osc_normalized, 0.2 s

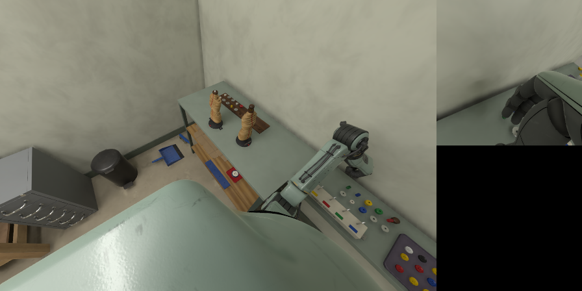R 703 -19 142, 14 9 -99, 52 -86 -1, 42, tips 19 26 149, 30 87 150, 8 87 150, -13 48 79. Base. Head 55 55. Camera 71 59 738, 33 47 -82, 82 -57 0

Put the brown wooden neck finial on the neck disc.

[0.036, -0.328, -0.068, 0.005, -0.004, -0.083, 0.27, 0.000, 0.000, 0.000, 0.000, 0.000, 0.000, 0.000, 0.000, 0.000, 0.000, 0.000, 0.000, 0.000, 0.000, 0.000, 0.000, 0.000]
